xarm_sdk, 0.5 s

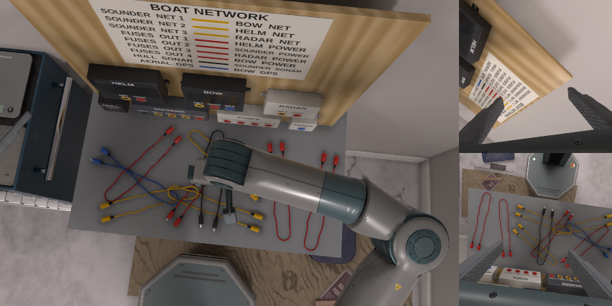R 509 -97 396, 0 0 -100, 0 100 0, 128. L 608 373 574, 86 -51 0, 40 67 63, 128. Base. Camera 394 -110 1271, 21 2 -98, 11 -99 0
right.set_servo_cartesian([508.8, -96.8, 395.6, -179.9, 0.2, 180.0])
right.set_gripper_position(850)
left.set_servo_cartesian([607.8, 373.0, 574.1, 89.9, 51.1, 59.3])
left.set_gripper_position(850)
base.move(0.0, 0.0, 0.0)

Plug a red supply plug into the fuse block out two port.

right.set_servo_cartesian([508.8, -97.8, 395.5, -179.9, 0.2, 180.0])
left.set_servo_cartesian([565.9, 330.4, 496.0, 83.7, 5.2, 40.0])
base.move(-0.2, 0.1, 0.0)
